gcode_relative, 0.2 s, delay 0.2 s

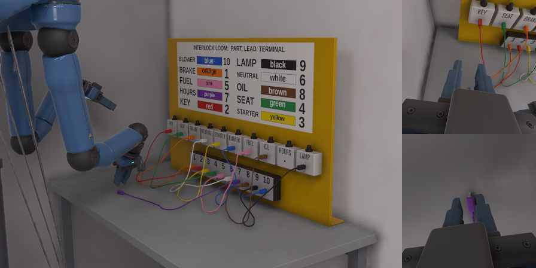R 395 91 53, -13 45 -88, 96 27 0, 24. L 473 313 310, 81 -7 -58, -9 -100 0, 24. Base. Camera -449 -1723 596, 55 82 -18, 83 -56 -2

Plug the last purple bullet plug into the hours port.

T1 G91 G1 X1.1 Y-5.4 Z-7.3 A-0.7 B-0.1 C-0.4 S23.8
